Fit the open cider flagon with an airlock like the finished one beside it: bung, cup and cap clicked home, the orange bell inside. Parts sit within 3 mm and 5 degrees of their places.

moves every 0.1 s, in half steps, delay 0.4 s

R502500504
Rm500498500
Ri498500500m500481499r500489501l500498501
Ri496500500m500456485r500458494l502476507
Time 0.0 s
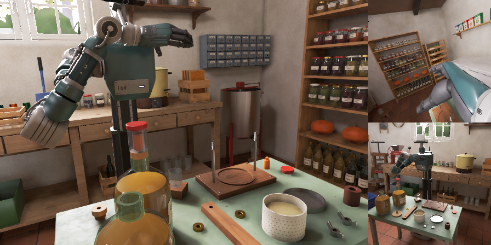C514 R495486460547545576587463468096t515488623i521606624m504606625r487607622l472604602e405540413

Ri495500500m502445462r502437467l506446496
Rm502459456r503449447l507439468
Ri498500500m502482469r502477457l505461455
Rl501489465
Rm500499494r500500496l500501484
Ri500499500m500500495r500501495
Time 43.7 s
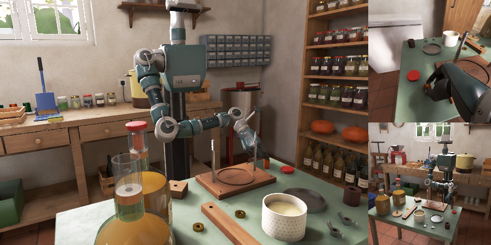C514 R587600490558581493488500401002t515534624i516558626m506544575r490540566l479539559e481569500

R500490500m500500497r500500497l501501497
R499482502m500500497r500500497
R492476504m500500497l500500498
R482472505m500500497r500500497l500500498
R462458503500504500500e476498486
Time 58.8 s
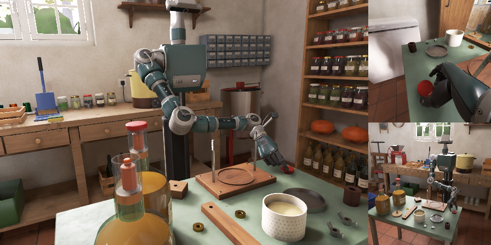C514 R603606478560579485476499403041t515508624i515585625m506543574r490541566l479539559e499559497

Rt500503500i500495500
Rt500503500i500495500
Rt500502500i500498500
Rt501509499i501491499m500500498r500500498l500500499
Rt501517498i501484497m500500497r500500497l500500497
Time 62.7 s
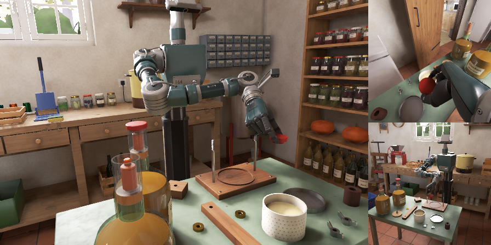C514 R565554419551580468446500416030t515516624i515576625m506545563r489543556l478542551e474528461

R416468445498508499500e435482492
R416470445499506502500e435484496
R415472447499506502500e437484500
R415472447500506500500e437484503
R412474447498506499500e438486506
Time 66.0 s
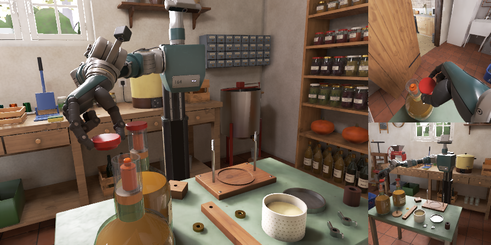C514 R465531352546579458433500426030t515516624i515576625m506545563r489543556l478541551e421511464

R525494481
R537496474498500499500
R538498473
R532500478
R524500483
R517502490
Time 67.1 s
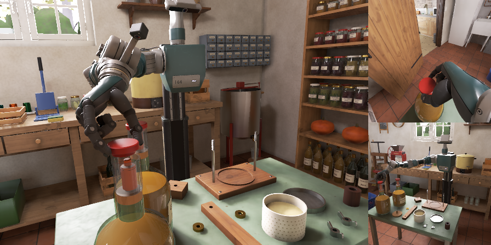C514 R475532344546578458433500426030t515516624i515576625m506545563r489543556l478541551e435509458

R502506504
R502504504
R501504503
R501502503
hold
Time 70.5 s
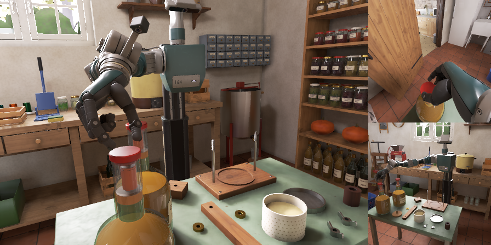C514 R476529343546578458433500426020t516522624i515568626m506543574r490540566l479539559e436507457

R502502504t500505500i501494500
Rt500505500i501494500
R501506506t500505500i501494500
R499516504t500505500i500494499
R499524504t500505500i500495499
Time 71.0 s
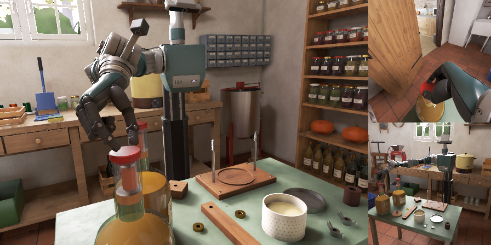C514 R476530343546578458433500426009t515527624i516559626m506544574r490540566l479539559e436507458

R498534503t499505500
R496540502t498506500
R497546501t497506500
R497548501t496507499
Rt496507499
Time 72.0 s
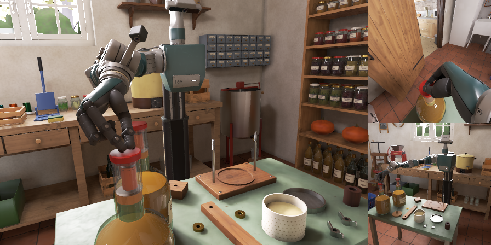C514 R475532344548576456433499426000t520539625i518550625m506544574r490540566l479539559e435510458

R505498503t498524489i503477488m500500498r500500498l500500499
R507474505t496499499i499504500m500500501r500500501l500500501
R504452522t495469502i497536503m500500505r500501503l500499504
R501442552t496458500i498546500m500500505r500501503
R493450578m500500502r500500502l500500502e435492521
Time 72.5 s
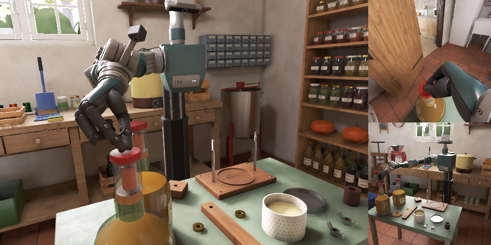C514 R475531343547578458433501426000t520540624i518549625m506544569r490540562l479540555e435509458

R492456589m500500501r500500502l500500501e431494526
R492458589502500501500i500505499e436494529
R495458586e445490528
R496462573t500499500
R498468559
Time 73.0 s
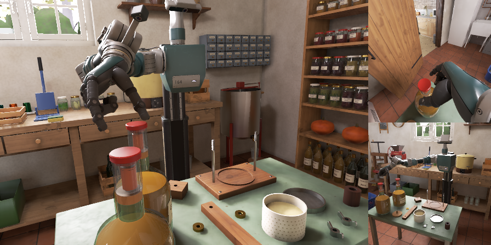C514 R474520357546578458432500426054t515500625i515594625m506543573r490540565l478539559e423507462

R500476543
R499484530
R499490519
hold
R502498504
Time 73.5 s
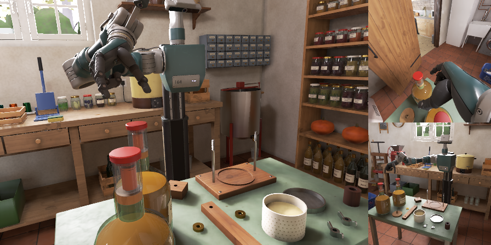C514 R473511374546578458432500426057t515498624i515596625m506543574r490541566l478539560e412504468

hold
hold
hold
hold
hold
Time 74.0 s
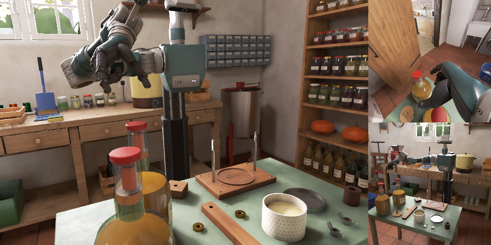C514 R472510376546578459433501426057t515498624i515596625m506543574r490541566l478539560e411504468

hold
hold
hold
hold
hold
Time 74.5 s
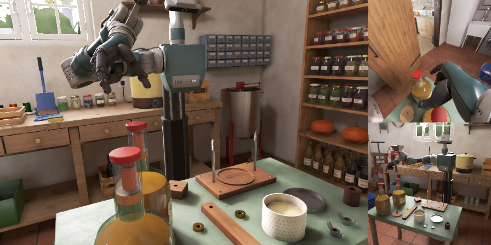C514 R472510376546578459433501426057t515498624i515596625m506543574r490541566l478539560e411504468

done
